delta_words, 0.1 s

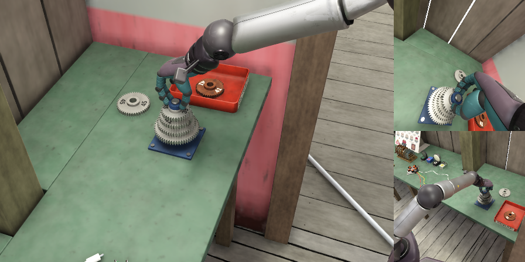R -59 711 820, -1 100 1, -81 -1 58, 26, tips 15 25 124, 24 66 125, 6 67 125, -10 40 66, -21 39 59. Camera 841, -1 70 71, 100 1 0

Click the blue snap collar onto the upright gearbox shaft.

R up 2 away 1 close 17t502517495i499493498m500493497r500500497l501500497
